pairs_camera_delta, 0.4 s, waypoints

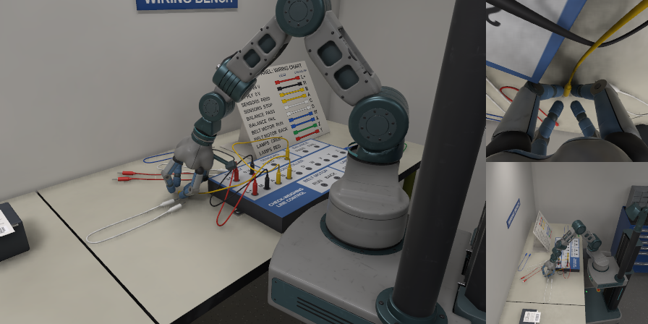R -170 69 1008, -41 79 45, -79 -6 -61, 25, tips 0 -22 157, 22 0 157, 0 23 157, -23 0 157. Base. Camera 1317, 0 -91 -41

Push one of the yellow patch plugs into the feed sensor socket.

position x=+1 y=+2 z=+1 rotation rx=-0.1 ry=+0.1 rz=-0.2 grip=-15 thumb thumb_x=+0 thumb_y=+8 thumb_z=-4 index index_x=-12 index_y=+0 index_z=-6 middle middle_x=+0 middle_y=-13 middle_z=-6 ring ring_x=+13 ring_y=+0 ring_z=-6 | base forward=+0 left=+0 turn_left=+0.0
